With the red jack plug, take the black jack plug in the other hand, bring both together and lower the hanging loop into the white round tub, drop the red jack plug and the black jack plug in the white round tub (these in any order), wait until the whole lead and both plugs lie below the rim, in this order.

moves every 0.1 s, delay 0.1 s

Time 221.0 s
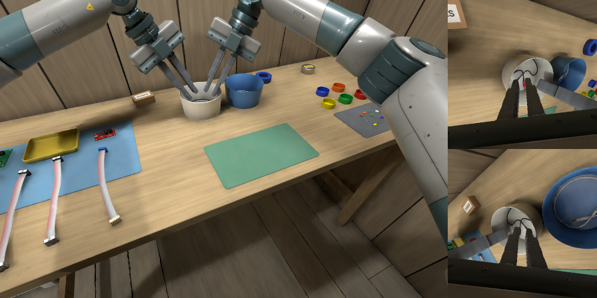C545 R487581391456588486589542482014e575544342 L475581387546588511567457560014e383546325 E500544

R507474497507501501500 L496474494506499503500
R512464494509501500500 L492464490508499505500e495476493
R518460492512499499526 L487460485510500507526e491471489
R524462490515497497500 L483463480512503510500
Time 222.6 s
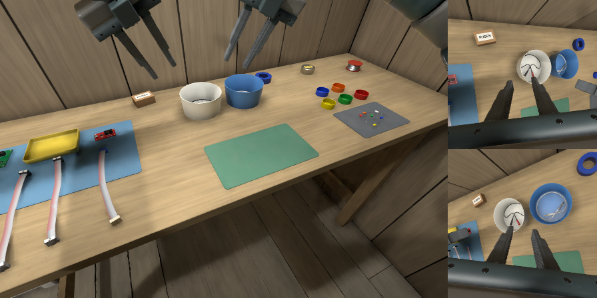C545 R504557384461591516592539505040e598529334 L462557373525590535581461543040e375526315 E500544

R500499499
hold
hold
hold
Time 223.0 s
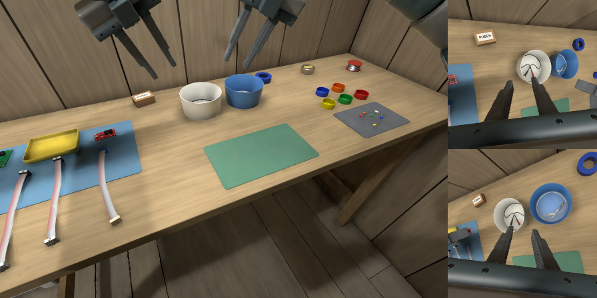C545 R504557384461591516592539504040e598529334 L462557373525590535581461543040e375526315 E500544

hold
hold
hold
hold
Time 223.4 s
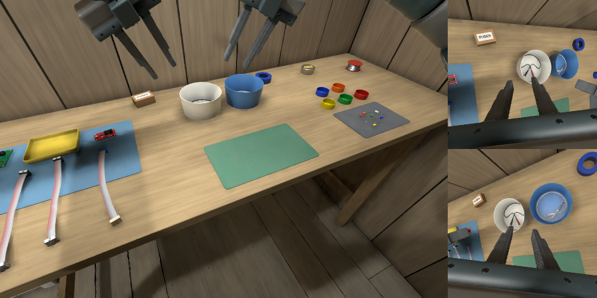C545 R504557384461591516592539504040e598529334 L462557373525590535581461543040e375526315 E500544

hold
hold
hold
hold
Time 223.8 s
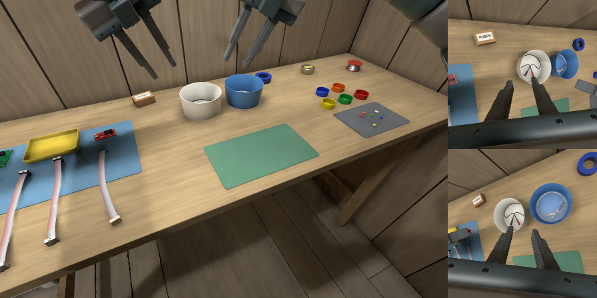C545 R504557384461591516592539504040e598529334 L462557373525590535581461543040e375526315 E500544

done
